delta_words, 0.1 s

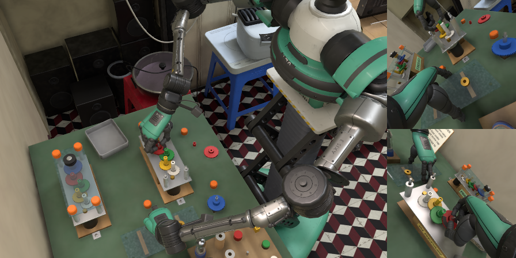R -113 987 733, 0 100 -1, -70 -1 -71, 5, tips 18 33 105, 18 61 107, 6 44 73, -10 40 65, -21 39 59. L -81 1064 487, 1 100 1, 42 0 -91, 96, tips 15 12 123, 24 -105 124, 6 -106 125, -10 -40 66, -21 -39 60. Base. Camera 1085, 0 77 63, 100 0 0

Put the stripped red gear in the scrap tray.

R right 1 up 14 away 1 ccw 3 close 5t500506498i501495498m500500497r500500497l501500497 L right 0t500500500i500500500m500500500r500500500l500500500 B500500500
